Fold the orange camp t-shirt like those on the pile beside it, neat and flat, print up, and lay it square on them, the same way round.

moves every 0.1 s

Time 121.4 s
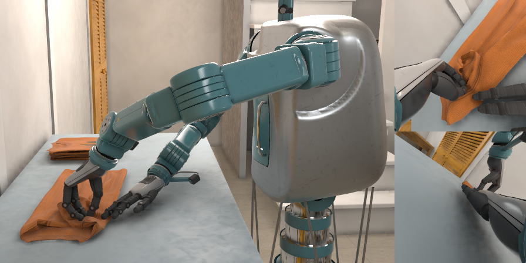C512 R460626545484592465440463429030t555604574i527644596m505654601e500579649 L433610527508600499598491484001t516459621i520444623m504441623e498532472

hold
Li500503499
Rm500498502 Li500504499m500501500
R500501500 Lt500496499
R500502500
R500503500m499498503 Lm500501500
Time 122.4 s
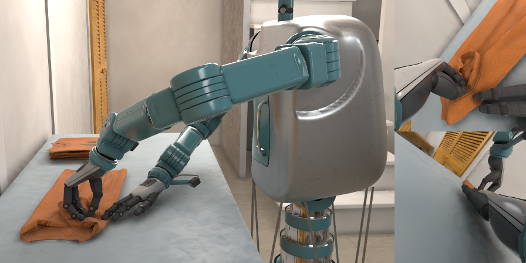C512 R460628545483592464441462429031t555604574i527644596m504656599e501580648 L433610527508600499598492484000t515458622i521445624m504443623e498532472

Rm499495506 Lt501497499
Rm500494506 Lt501498500i500503499
Rm500494507 Lm500500501
Lt500499500i500502499
R500503501 Lt500500501i500502500
Rm499494507 Lt500501501i500501500m500499500
R500504501m499493508 Lt500502500
L498500500t500501500
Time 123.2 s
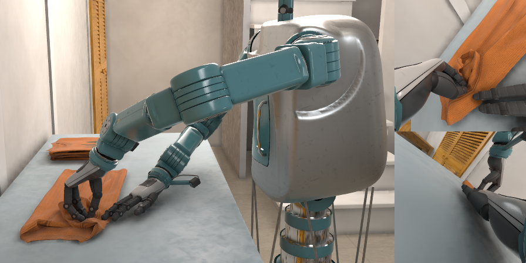C512 R460628545483592464441461429030t555604574i527644596m504655600e501580648 L433610527508600499598492484000t515459623i521445624m504443624e498532472

L495500500t500502501m500500501
Rm499492509 L492500501i500499501
L491500501
L491500501
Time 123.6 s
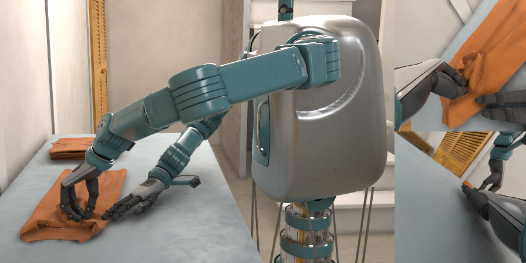C512 R460627545483592464441461429030t555604574i527644596m504655601e502580649 L431610527508600499598491484002t515461624i521445625m504443625e497532474

Rm500491509 L492501501
L492501501
L492500501
L491500501
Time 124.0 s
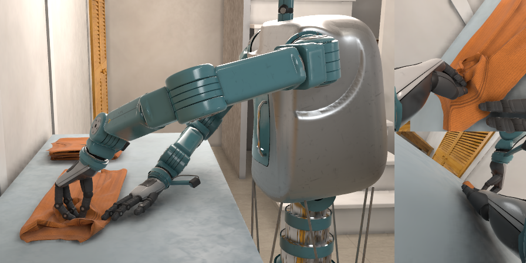C512 R460627545483591464441461429030t555604574i527644596m504654601e502580649 L428610528508600499598491484002t515461624i521445625m504443625e495532476

Rm499491509 L491500501
L492501501
Rm499491510 L492500501
L492500502
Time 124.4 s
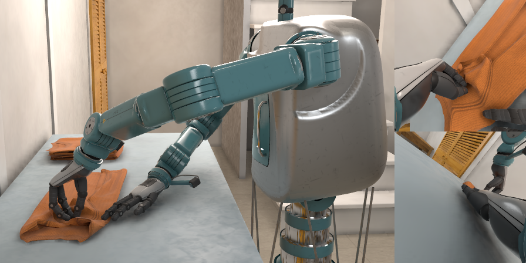C512 R460627545483592464441461429030t555604574i527644596m504654601e501580648 L424610528508600499598491484002t515461624i521446625m504443625e494533478

L491500501
Rm500490510 L491501501
L492501501
L494501501
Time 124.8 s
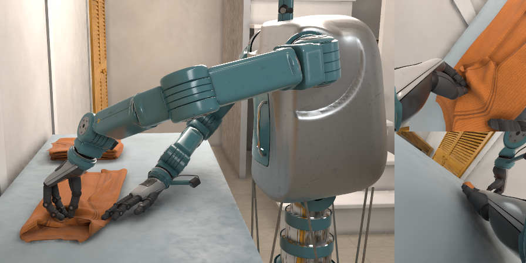C512 R460627545483591463441460429030t555604574i527644596m504654602e502580649 L421610529508600499598491484002t515461624i521445625m504443625e493533481

hold
hold
hold
L496500500
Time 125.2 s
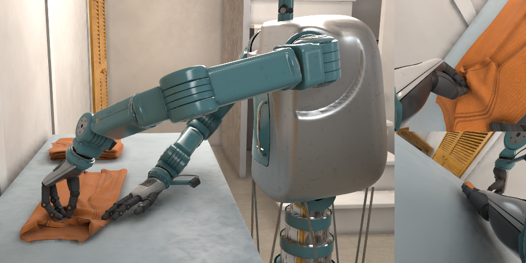C512 R460627545483591463441461430030t555604574i527644596m504654602e502580649 L420610529508600499598492484002t515462624i521445625m504443625e492533482

L492500501
L490501502
L490501501
Rm499490510 L490500501
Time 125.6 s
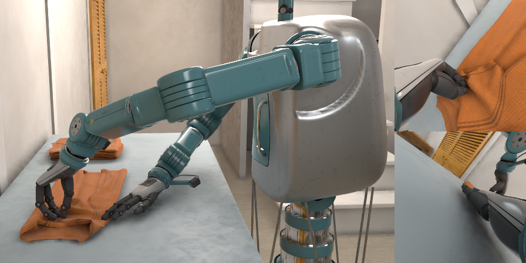C512 R460627545483591463441461430030t555604574i527644596m504654602e502580649 L416610529509600499598491484002t515462624i521445625m504443625e491534484

L490500502e495498510
L490500502
L490500502
L491501501
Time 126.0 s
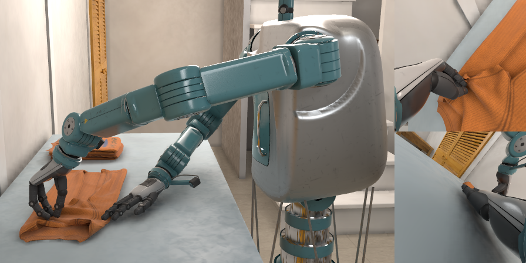C512 R460627545483591463441461429030t555604574i527644596m504654602e502580648 L412610530509600499598491484002t515462624i521446625m504443625e489534488

L491500501
L490500501i500499500
L490500502
L490500502
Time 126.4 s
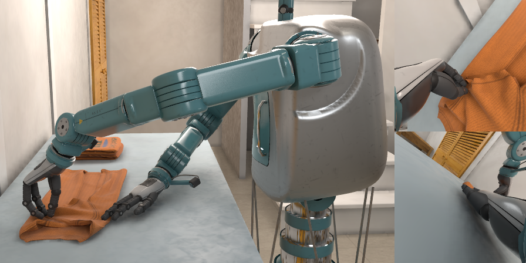C512 R460627545483591463441461429030t555604574i527644596m504654602e502580648 L408610531509600499598491484002t515462624i521445625m504443625e488535492

Rm500490509 L490500502
L490501501
L491500501
L495495501500502501500
